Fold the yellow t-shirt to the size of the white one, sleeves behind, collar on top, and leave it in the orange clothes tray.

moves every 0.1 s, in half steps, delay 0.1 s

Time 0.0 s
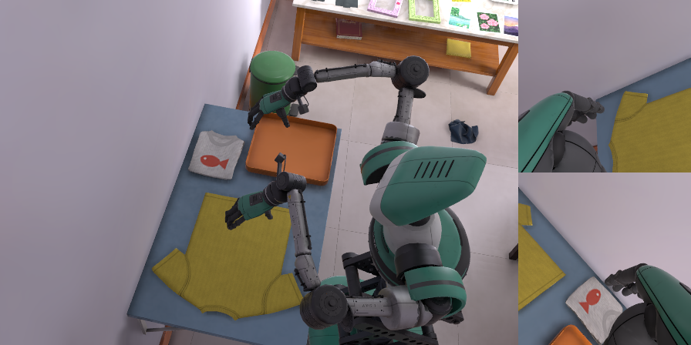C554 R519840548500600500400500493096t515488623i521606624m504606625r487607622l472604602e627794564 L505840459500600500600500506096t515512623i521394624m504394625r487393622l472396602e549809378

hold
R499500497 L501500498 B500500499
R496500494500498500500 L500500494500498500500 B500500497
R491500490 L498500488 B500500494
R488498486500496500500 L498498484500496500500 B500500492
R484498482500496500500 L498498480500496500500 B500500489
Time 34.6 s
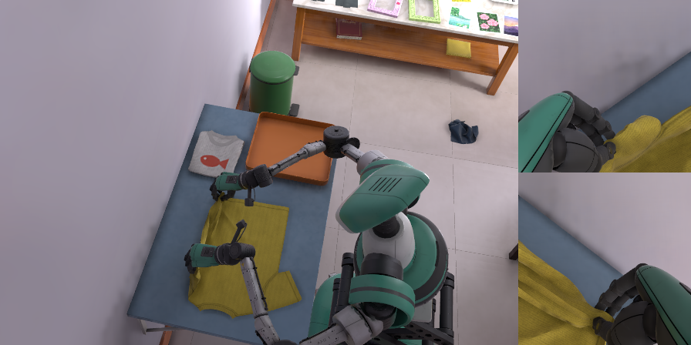C554 R478912521477597505405477519003t516540623i521557625m504557625r487552622l473554609e582880564 L465896450475597505595526480000t516457623i522444625m504447624r488450621l472448609e530863362

R510500498501500507500 L540504493500500504500
R509502499501500507500m500493497 L537506494501500507500
R510502498501500507500 L537510494501500507500
R507500499501500507500 L538510492501500507500i498512496
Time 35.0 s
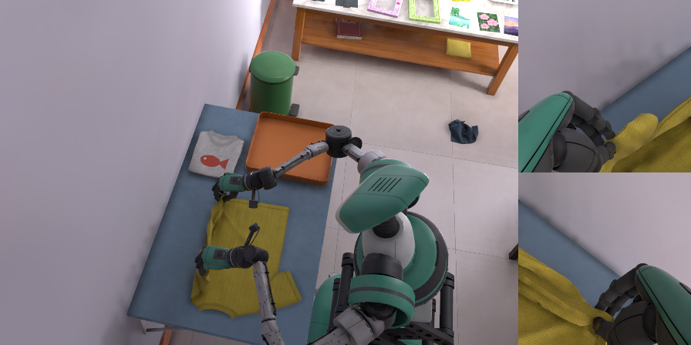C554 R480912520472596506406472519002t516540623i521557625m504557626r487552622l473554609e585881565 L473897449470595506593530481000t516457623i522444625m504447624r488450621l472448609e533864357

R507502499501500507500 L537512494
R509504499501500507500i500490496 L535514495500500504500
R508504497501500507500 L533518494501500507500t502485494
R508504497501500507500 L531520494501500507500
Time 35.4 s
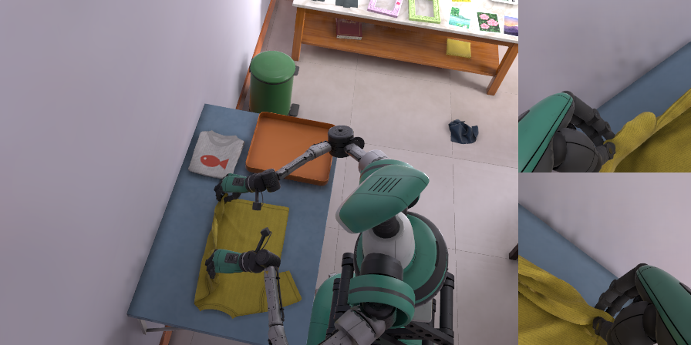C554 R481912520467594507408466519002t516540623i521557625m504557626r487552622l473554609e587882566 L481899447466594507592535481000t515457623i521444626m504447624r488450621l472448609e536866354

R507504499501500507500 L528520495501500507500m500503499
R506504500501500507500 L528522496500500506500l501501500
R504504500501500507500 L525524498500500506500e508506492
R505506498501500507500 L521526496502500505500r500501500
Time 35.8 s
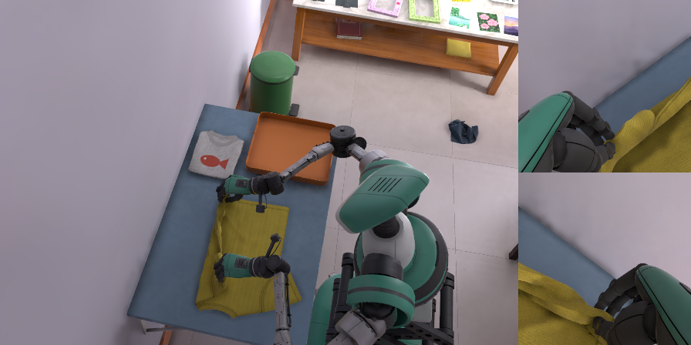C554 R482913520462592508410461518002t516540622i522557625m504557626r487552622l473554609e589883567 L487903446461592508590540481000t515457623i521444626m504447624r488450621l472448609e538868352

R505506498501500509500 L519528497502500505500
R505506498501500507500 L517528496500500504500
R503504499 L509516499500500504500
R500500500 L503504499
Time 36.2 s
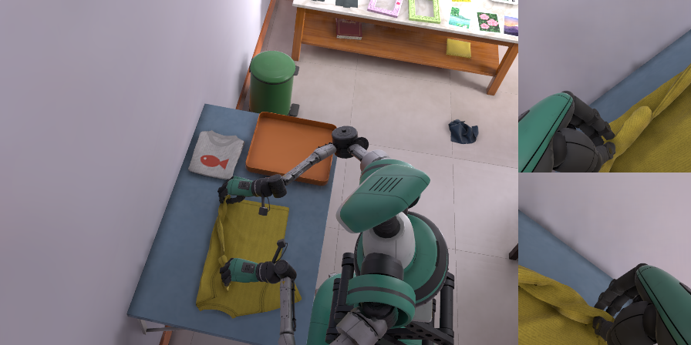C554 R483915520457590509412456518002t516540622i522558625m504557626r487552622l473554609e591884567 L490909446457590509588543482000t515457623i521444626m504447624r488451621l473449609e540871351

hold
hold
hold
hold
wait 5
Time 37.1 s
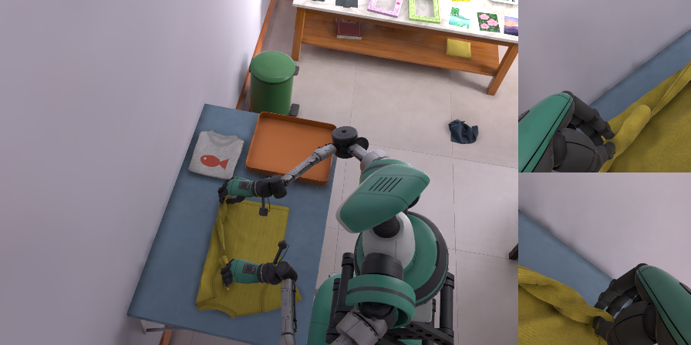C554 R483915520457590509412456518002t516540622i522558625m504557626r487552622l473554609e591884567 L491910445457590509588544482000t515457623i521444626m504447624r488451621l473449609e540871351

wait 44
R502500501501500503500 L500504500
L497508501
R500502500499500502500 L497510501
R500502500499500502500 L497508501
R500502500501500503500 L497510501
